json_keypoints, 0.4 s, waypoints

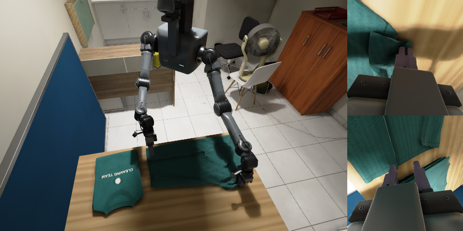R 640 151 878, 38 32 -87, 65 57 50, 36. L 513 716 808, 16 13 -98, 74 64 20, 3. Base. Camera 1042 537 1838, -58 -33 -75, -50 87 1
{"right": {"points": [595.1, 111.9, 981.9, 622.1, 134.9, 863.9, 658.3, 166.8, 891.5]}, "left": {"points": [494.7, 700.1, 925.7, 522.0, 723.7, 810.7, 504.6, 708.6, 805.9]}, "base": [0.0, 0.0, 0.000]}

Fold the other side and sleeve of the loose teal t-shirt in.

{"right": {"points": [595.4, 112.1, 982.1, 622.4, 135.1, 864.1, 658.6, 167.0, 891.7]}, "left": {"points": [495.2, 695.3, 948.9, 530.5, 725.5, 837.6, 513.1, 710.3, 830.6]}}
